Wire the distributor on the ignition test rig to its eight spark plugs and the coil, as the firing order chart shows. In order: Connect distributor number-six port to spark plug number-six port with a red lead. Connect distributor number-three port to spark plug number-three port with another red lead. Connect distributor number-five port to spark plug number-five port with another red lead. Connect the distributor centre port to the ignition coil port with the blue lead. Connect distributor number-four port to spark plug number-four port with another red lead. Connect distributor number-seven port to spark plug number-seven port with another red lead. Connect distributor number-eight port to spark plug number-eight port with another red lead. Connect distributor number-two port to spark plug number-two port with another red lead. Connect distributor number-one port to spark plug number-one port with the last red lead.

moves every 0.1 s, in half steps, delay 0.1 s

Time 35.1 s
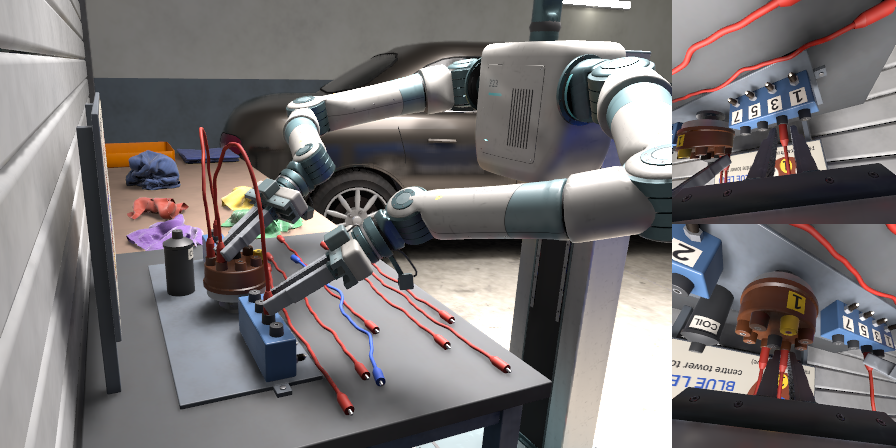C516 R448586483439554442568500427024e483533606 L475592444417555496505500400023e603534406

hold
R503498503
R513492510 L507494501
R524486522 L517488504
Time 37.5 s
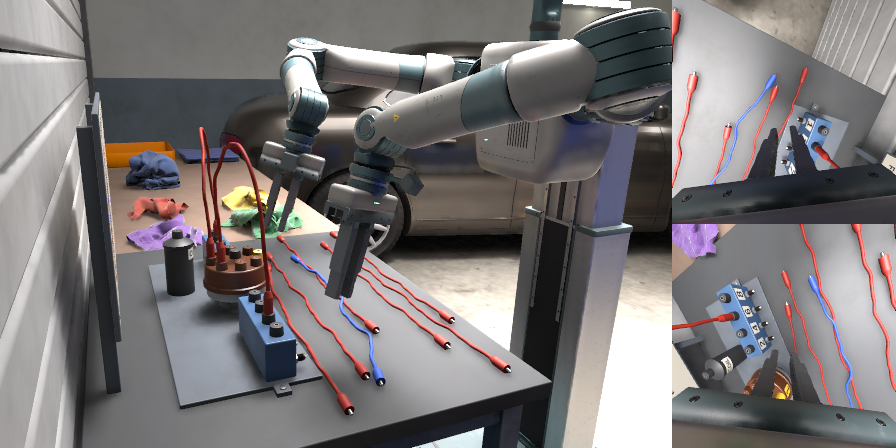C516 R467587530473596491596526488022e481497617 L503591449478596485438474426022e585497412

R504524568544476491500e501494465 L530526505477524464500
R504524568544476491500e501496461 L527528502477524466500
R502526566544476491500e501500461 L525530498475524467500
R503530564544476491500e501506461 L523532497475524467500
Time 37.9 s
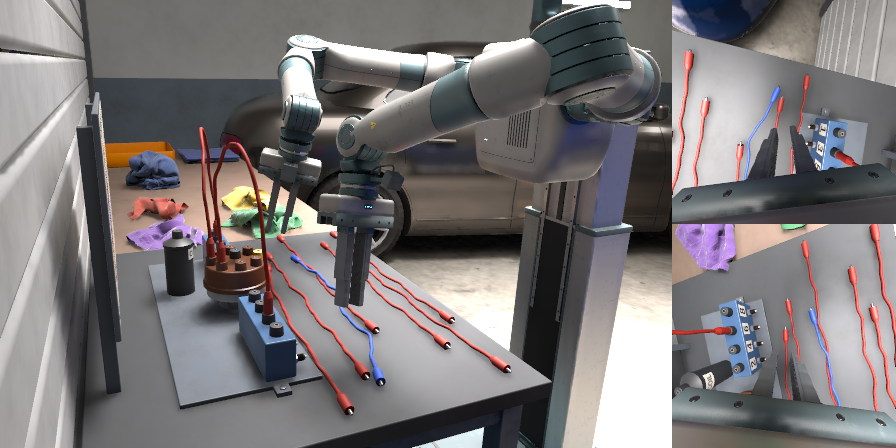C516 R468591539478597509597522504022e481496613 L507594449493597476426479437022e575496418

R500532563543476489500e501516454 L518534492475524465500
R497536562543476489500e501522450 L513534490477524464500
R493540557544476491500 L510534487477524466500
R491546551542476491500 L505532485477524466500
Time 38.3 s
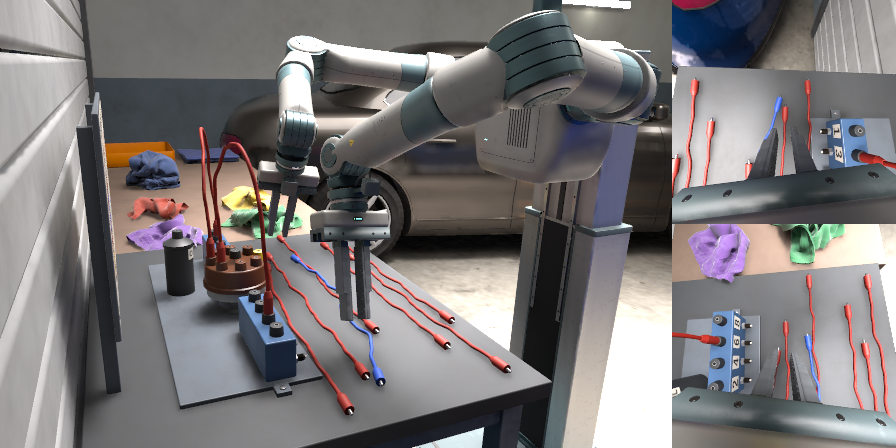C516 R467597550481593532596512524022e481497607 L510601448509592462413488451022e564498426

R490548543538478493500 L502532484479520470500
R487546536532480493500 L499528483483518475500
R485544528 L498524486e477540523
R487538521 L499520487494506492500e490538508
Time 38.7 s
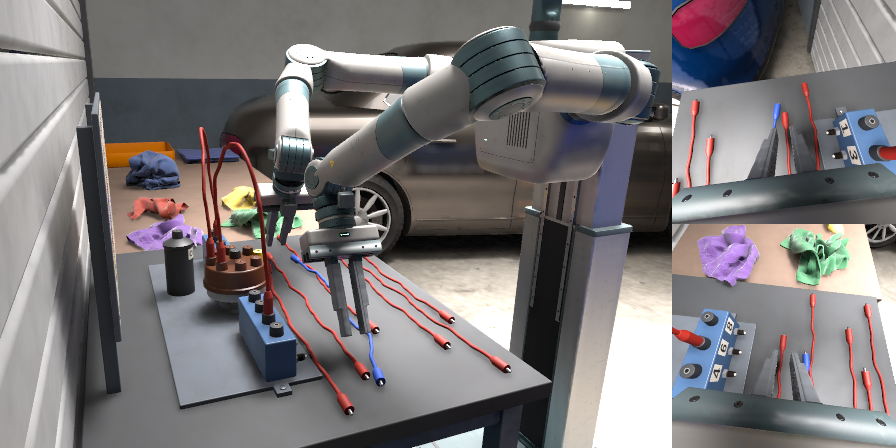C516 R465605557480585548593501537022e482502599 L510606445519585451407499462022e555502434

R492524512 L501512491e501530497
Le498518501
hold
hold
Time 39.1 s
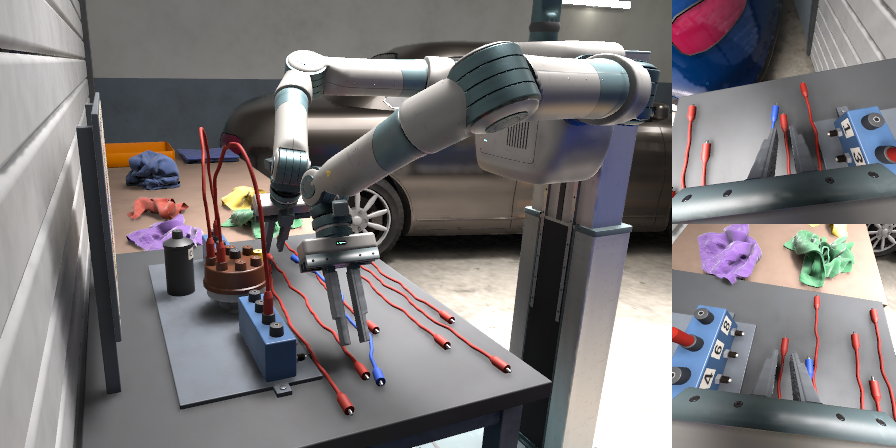C516 R463609559479584550592500539022e482506597 L510609444520584449407501464022e554506434

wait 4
R502498499
hold
hold
R499504509502500499500 L502506499
R495508519 L500514496499502503500
R490514532 L498522490
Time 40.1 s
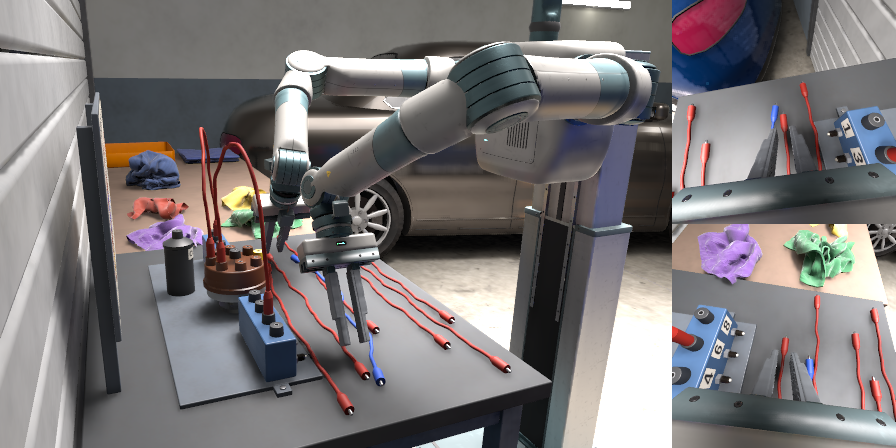C516 R463609559479584550592500539022e482506597 L510609443520584449407500464022e554507434

R486518540 L498524486
R486524540 L499524487
R490526532501500502500 L502524490500502500500
R496526521 L502520490
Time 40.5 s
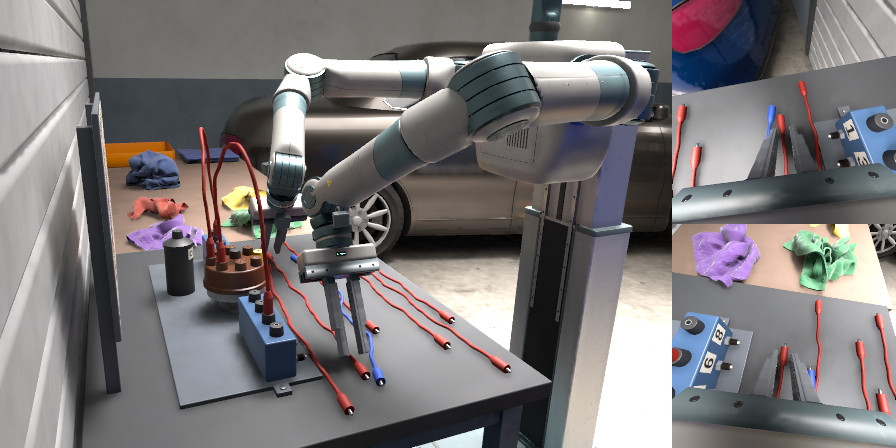C516 R461612565479584550592500539022e481508601 L510613441519584449407500464022e555509434

R498522512 L506518489
R500516504e500530500 L506512484
R501512502e500532506 L509506479
L508502477
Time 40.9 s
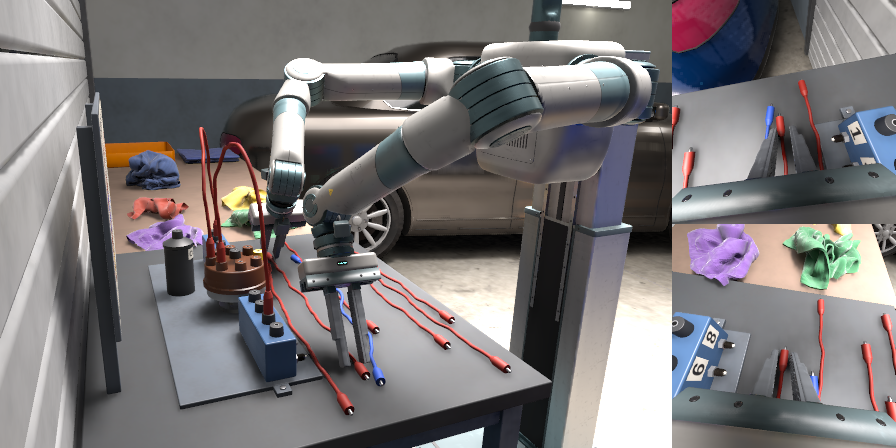C516 R460616566479584551592500539022e481511603 L510616439519584449406500465022e555511433

L508500477
L508500482
L505502487
hold
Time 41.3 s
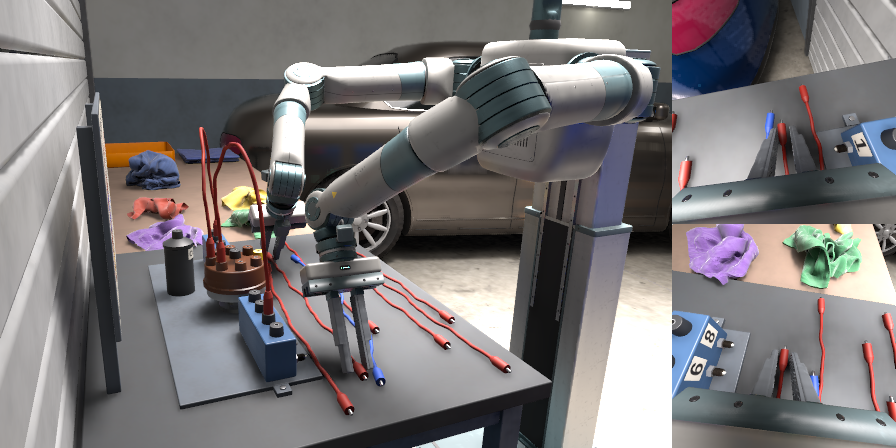C516 R460617567479584551592500539022e481514604 L511617436519584449406500465022e557511432

hold
hold
R503500501500500500478 L503500501500500500478
hold
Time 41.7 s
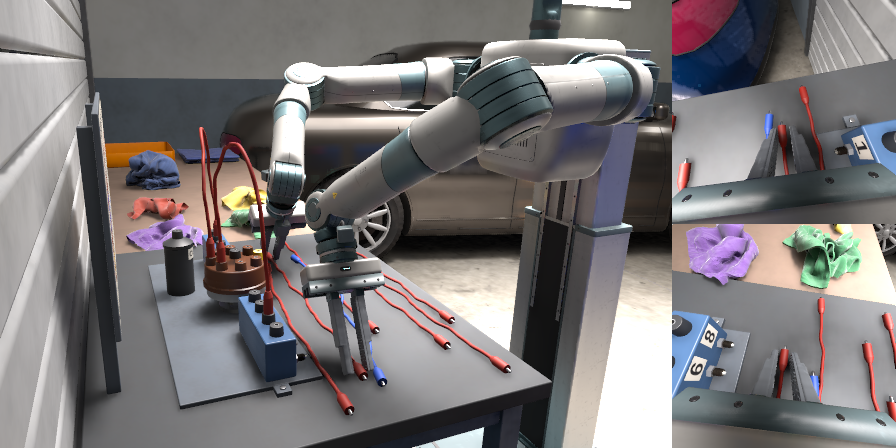C516 R460617567479584550592500539018e481514604 L512617435519584449406500465022e557511431

hold
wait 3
R503484501 L504488500501500502500
R506468500497502499500 L507476501502498506500
R509450496487506501500 L509460507505490513500
